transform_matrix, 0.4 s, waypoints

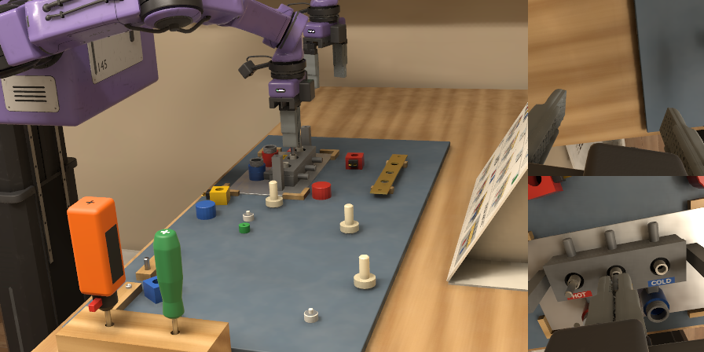R 432 84 82, 0 0 -100, -1 -100 0, 6. L 430 363 136, 0 0 -100, -34 -94 0, 94. Base. Camera 898 -1375 558, -32 89 -34, 95 32 -7
right matrix: 1.000 -0.007 -0.001 0.432 -0.007 -1.000 -0.001 0.084 -0.001 0.001 -1.000 0.082; gripper: 0.006
left matrix: 0.940 -0.342 0.001 0.430 -0.342 -0.940 0.000 0.363 0.001 0.000 -1.000 0.136; gripper: 0.094
base: 0.000 0.000 0.000

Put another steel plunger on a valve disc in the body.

right matrix: 1.000 -0.007 0.000 0.432 -0.007 -1.000 0.000 0.084 0.000 0.000 -1.000 0.072; gripper: 0.000
left matrix: 0.940 -0.342 0.001 0.431 -0.342 -0.940 0.000 0.363 0.001 0.000 -1.000 0.136
